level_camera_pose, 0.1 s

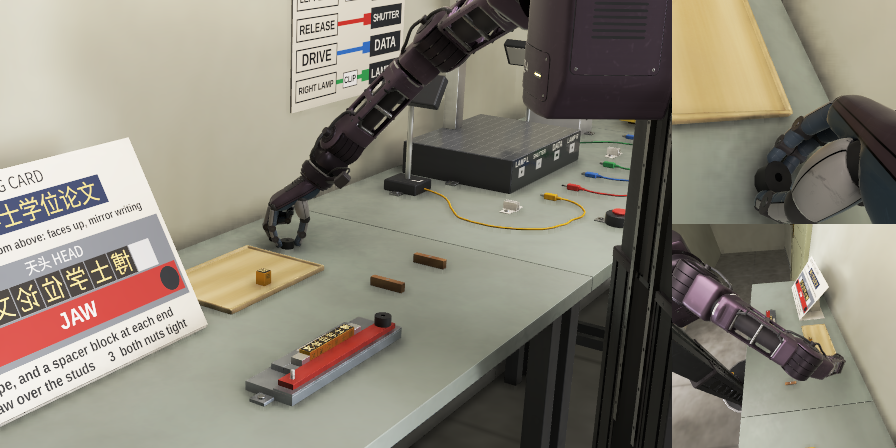R -71 633 1840, 0 100 0, -99 0 -10, 21, tips 13 22 105, 20 55 106, 5 55 106, -8 34 55, -18 33 50. Base. Camera 1448, 1 31 95, 100 -3 0
R482658710500600500401500490021t500500500i500500500m500500500r500500500l500500500 B500500500

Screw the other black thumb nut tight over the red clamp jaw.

R482658710500600500401500490003t501519493i498491497m499491496r500500498l501500499
